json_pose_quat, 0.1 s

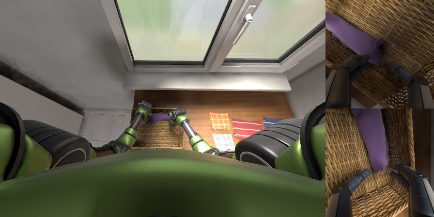R 380 -61 82, 44 17 -88, 90 -10 43, 44, tips 0 -31 146, 12 30 147, -12 30 147. L 392 130 78, 14 -21 -97, -46 85 -25, 43, tips 0 31 145, 12 -30 146, -12 -30 147. Base. Head 0 69. Camera 88 0 1071, 36 0 -93, 0 -100 0
{"right": {"position": [0.380, -0.061, 0.082], "rotation": [0.092, 0.709, 0.663, 0.223], "gripper": 0.044, "thumb": [0.000, -0.031, 0.146], "index": [0.012, 0.030, 0.147], "middle": [-0.012, 0.030, 0.147]}, "left": {"position": [0.392, 0.130, 0.078], "rotation": [0.041, -0.246, 0.961, -0.120], "gripper": 0.043, "thumb": [0.000, 0.031, 0.145], "index": [0.012, -0.030, 0.146], "middle": [-0.012, -0.030, 0.147]}, "base": [0.000, 0.000, 0.000], "head": [-0.001, 1.200]}

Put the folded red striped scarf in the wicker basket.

{"right": {"position": [0.376, -0.067, 0.099], "rotation": [0.087, 0.715, 0.665, 0.198]}, "left": {"position": [0.389, 0.129, 0.093], "rotation": [0.047, -0.312, 0.943, -0.107], "gripper": 0.044, "middle": [-0.012, -0.030, 0.146]}}
